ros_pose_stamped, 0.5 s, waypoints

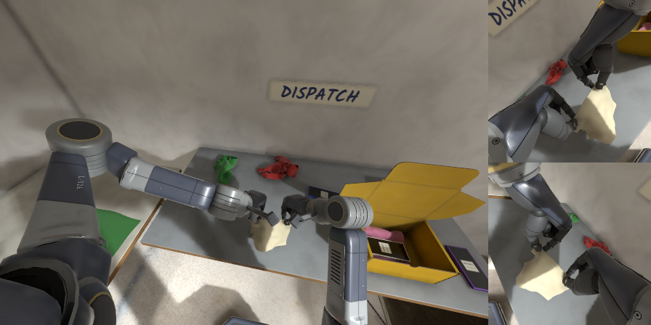R 434 -70 155, -7 14 -99, 88 48 0, 0, tips 17 43 124, 16 59 125, 7 45 63, -10 43 56, -22 41 51. L 431 23 154, -4 -10 -99, -94 34 0, 0, tips 15 -34 123, 17 -49 124, 7 -45 63, -10 -43 56, -22 -42 51. Base. Head 10 42. Camera 116 15 685, 73 13 -67, 17 -98 0
right_pose: {position: {x: 0.4343, y: -0.0700, z: 0.1548}, orientation: {x: -0.507, y: -0.859, z: -0.041, w: 0.065}}
right_gripper: {position: 0.0000}
right_thumb: {thumb_x: 0.0167, thumb_y: 0.0434, thumb_z: 0.1238}
right_index: {index_x: 0.0157, index_y: 0.0589, index_z: 0.1253}
right_middle: {middle_x: 0.0069, middle_y: 0.0447, middle_z: 0.0628}
right_ring: {ring_x: -0.0102, ring_y: 0.0432, ring_z: 0.0561}
right_little: {little_x: -0.0220, little_y: 0.0415, little_z: 0.0511}
left_pose: {position: {x: 0.4312, y: 0.0227, z: 0.1535}, orientation: {x: 0.575, y: -0.816, z: 0.031, w: 0.045}}
left_gripper: {position: 0.0000}
left_thumb: {thumb_x: 0.0155, thumb_y: -0.0338, thumb_z: 0.1230}
left_index: {index_x: 0.0172, index_y: -0.0492, index_z: 0.1237}
left_middle: {middle_x: 0.0068, middle_y: -0.0449, middle_z: 0.0627}
left_ring: {ring_x: -0.0098, ring_y: -0.0427, ring_z: 0.0557}
left_little: {little_x: -0.0219, little_y: -0.0419, little_z: 0.0509}
base: {forward: 0.0000, left: 0.0000, turn_left: 0.000}
head: {pan: 0.175, tilt: 0.735}

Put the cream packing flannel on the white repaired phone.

right_pose: {position: {x: 0.3822, y: -0.0934, z: 0.1592}, orientation: {x: -0.527, y: -0.848, z: -0.040, w: 0.033}}
right_thumb: {thumb_x: 0.0161, thumb_y: 0.0520, thumb_z: 0.1205}
right_index: {index_x: 0.0177, index_y: 0.0487, index_z: 0.1217}
right_middle: {middle_x: 0.0068, middle_y: 0.0445, middle_z: 0.0634}
right_ring: {ring_x: -0.0107, ring_y: 0.0427, ring_z: 0.0555}
right_little: {little_x: -0.0213, little_y: 0.0407, little_z: 0.0514}
left_pose: {position: {x: 0.3883, y: 0.0011, z: 0.1588}, orientation: {x: 0.533, y: -0.845, z: 0.036, w: 0.028}}
left_thumb: {thumb_x: 0.0154, thumb_y: -0.0413, thumb_z: 0.1218}
left_index: {index_x: 0.0181, index_y: -0.0428, index_z: 0.1220}
left_middle: {middle_x: 0.0067, middle_y: -0.0443, middle_z: 0.0634}
left_ring: {ring_x: -0.0098, ring_y: -0.0429, ring_z: 0.0554}
left_little: {little_x: -0.0214, little_y: -0.0415, little_z: 0.0509}
